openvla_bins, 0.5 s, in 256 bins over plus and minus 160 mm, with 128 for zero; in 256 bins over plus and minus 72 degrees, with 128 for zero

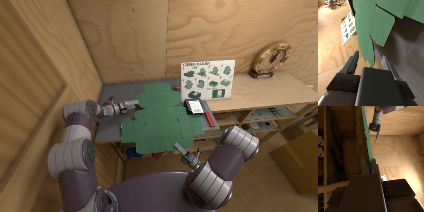R 109 247 766, -70 -67 24, 4 -38 -92, 7. L -169 -11 846, 78 -22 58, -47 40 79, 69. Base. Camera 1614, 0 -67 -75

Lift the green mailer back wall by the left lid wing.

128 128 128 128 128 128 0 151 117 149 123 129 128 187 128 128 128
